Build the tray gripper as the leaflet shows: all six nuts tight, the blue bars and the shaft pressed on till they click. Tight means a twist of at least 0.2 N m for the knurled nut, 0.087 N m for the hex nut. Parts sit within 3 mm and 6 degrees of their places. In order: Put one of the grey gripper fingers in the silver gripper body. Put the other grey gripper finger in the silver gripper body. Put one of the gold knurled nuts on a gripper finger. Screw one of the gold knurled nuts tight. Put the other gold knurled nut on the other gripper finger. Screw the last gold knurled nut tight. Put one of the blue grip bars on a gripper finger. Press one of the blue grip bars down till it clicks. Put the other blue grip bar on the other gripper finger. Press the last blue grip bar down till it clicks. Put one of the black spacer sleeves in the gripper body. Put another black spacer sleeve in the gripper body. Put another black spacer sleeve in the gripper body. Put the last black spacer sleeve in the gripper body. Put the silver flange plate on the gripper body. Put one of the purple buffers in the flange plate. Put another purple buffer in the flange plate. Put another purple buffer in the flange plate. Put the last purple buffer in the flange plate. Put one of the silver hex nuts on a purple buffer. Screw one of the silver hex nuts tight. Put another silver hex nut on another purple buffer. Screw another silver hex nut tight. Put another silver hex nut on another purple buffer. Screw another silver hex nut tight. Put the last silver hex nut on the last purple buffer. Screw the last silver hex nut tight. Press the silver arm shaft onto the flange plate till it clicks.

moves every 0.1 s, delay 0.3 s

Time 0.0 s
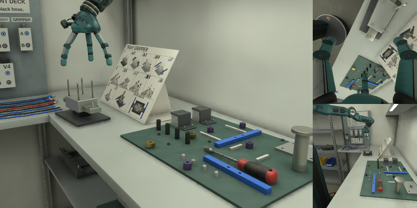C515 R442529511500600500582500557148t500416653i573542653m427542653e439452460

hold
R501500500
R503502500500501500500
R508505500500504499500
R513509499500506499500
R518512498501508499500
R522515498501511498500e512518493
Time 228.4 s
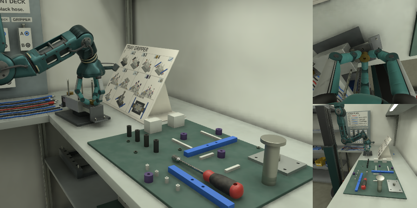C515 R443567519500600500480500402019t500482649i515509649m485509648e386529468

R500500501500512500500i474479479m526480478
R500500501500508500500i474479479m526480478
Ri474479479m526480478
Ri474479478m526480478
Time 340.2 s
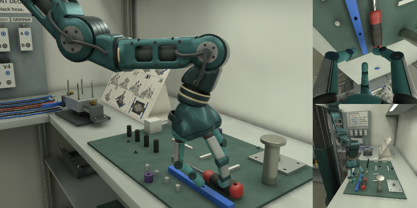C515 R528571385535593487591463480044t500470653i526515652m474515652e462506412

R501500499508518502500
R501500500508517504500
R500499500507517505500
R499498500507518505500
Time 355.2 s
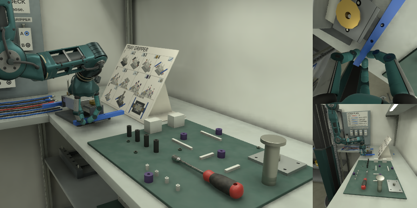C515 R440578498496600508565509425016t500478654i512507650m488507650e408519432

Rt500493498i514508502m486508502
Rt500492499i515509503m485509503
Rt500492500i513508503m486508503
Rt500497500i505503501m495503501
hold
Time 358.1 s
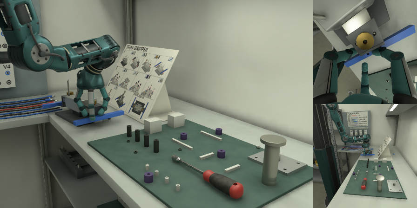C515 R445575506501600502593500464044t500469652i525514651m473516653e420516448

R499473500500500500500i497498501
R500464500503500498500t500504500i495497500m504498500
R500464498509501496500t500505500i495497500m504498500
R502466497513503494500t500505498i494496497m506497497
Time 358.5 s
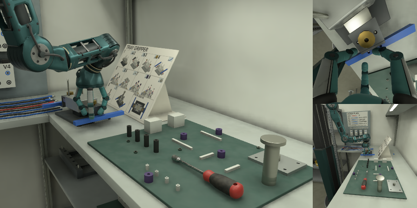C515 R444573506500600501593500464042t500471652i526515653m475514652e419517447

R508469494512507495500t500514494i483490491m517490491
R516472493508512497500t500503499i496498499m503498499
R521482492502516500500t500508497i490494496m510494496
R523491492498517503500t500494504i508505505m492505505
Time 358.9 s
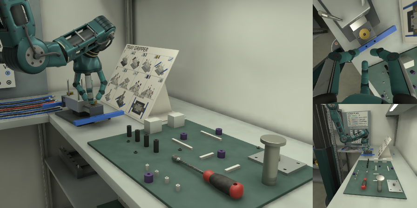C515 R445558506506599512593499462030t500477652i520512652m480512652e417518443

R523497492496517504500
R523500491495518504500
R521502489495518505500
R520504488495518505500t500499500
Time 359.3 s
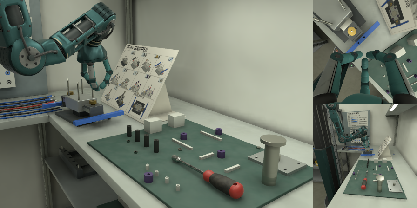C515 R452550502509598516583501444011t500484650i511506649m489506648e417518442

R520505488495517505500
R520508488496517504500
R519511486496518503500
R518514485497519503500
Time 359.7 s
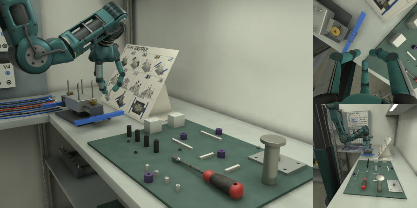C515 R461551498505600507566502425027t500478653i519511653m481511652e421517443

R517517483498518502500
R517520480499518500500
R516522479500519499500
R515523480500518499500
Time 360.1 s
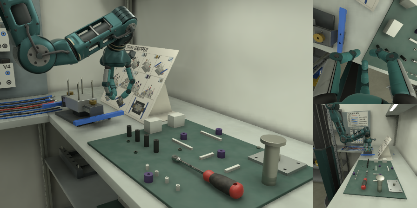C515 R469555492500600501545501411027t500478653i519511653m481511652e424517442

R513520484500515499500
R510515487500512500500
R506508493500507500500
hold
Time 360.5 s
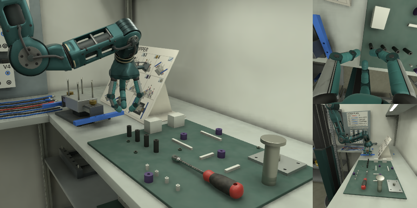C515 R476564484499600500520500402027t500478653i519511653m481511652e421518438

R500500500
hold
R500501500
R500509500500497499500
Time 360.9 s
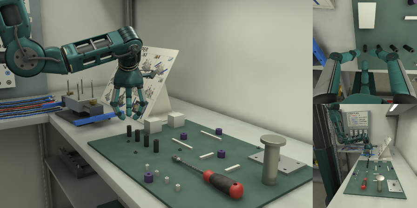C515 R479568480499600500508500400027t500478653i519511653m481511652e420518437

R499519500500495499500
R499526500500495500500
R500527500500496500500
R500522499
R500515499
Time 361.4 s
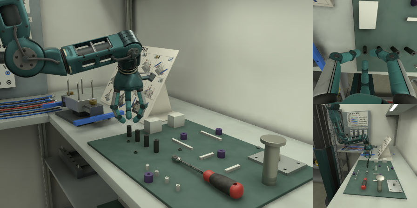C515 R478572480500600500512500401027t500478653i519511653m481511652e420518437

R500508500
hold
hold
hold
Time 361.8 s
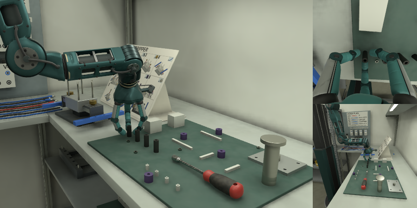C515 R478581480500600500516500401027t500478653i519511653m481511652e420518437

hold
Rt500503500i497498500m502499500
Rt500505500i495497500m504498500
Rt500505500
Rt500505500i495497500m504498500
Rt500505500i495497500m504498500
